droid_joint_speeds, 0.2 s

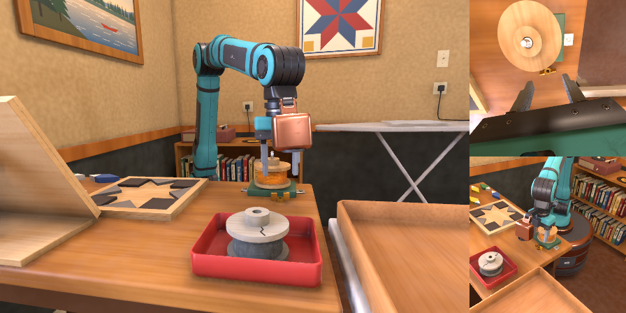R joints -21 14 91 0 74 22, 745 258 876, 0 0 -100, 2 100 0, 56. Camera 1331 155 1023, -98 0 -19, 1 100 -3

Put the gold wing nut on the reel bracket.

[0.00, 0.02, 0.09, 0.00, -0.11, 0.00, 0.49]
